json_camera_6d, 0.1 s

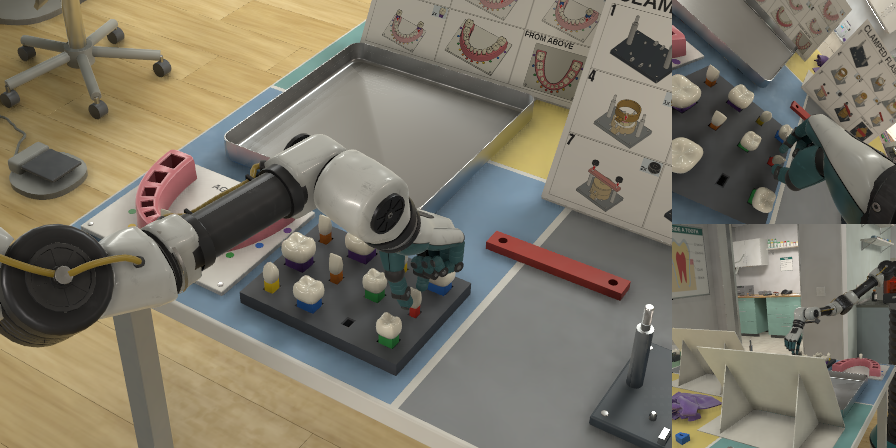R 90 75 1269, 8 82 57, 57 -51 64, 9, tips 15 30 124, 15 64 125, 7 44 74, -10 40 66, -22 40 59. Base. Camera 884, -2 -80 -60
{"arm": {"position": [0.090, 0.075, 1.269], "rotation": [-0.817, -0.274, 0.508, 0.571, -0.509, 0.644], "gripper": 0.009, "thumb": [0.015, 0.030, 0.124], "index": [0.015, 0.064, 0.125], "middle": [0.007, 0.044, 0.074], "ring": [-0.010, 0.040, 0.066], "little": [-0.022, 0.040, 0.059]}, "base": [0.000, 0.000, 0.000]}

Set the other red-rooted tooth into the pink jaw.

{"arm": {"position": [0.091, 0.080, 1.273], "rotation": [-0.817, -0.273, 0.509, 0.571, -0.509, 0.644], "gripper": 0.006, "thumb": [0.015, 0.032, 0.124], "index": [0.015, 0.062, 0.125], "middle": [0.006, 0.044, 0.074], "ring": [-0.010, 0.040, 0.066], "little": [-0.022, 0.040, 0.060]}, "base": [0.000, 0.000, 0.000]}
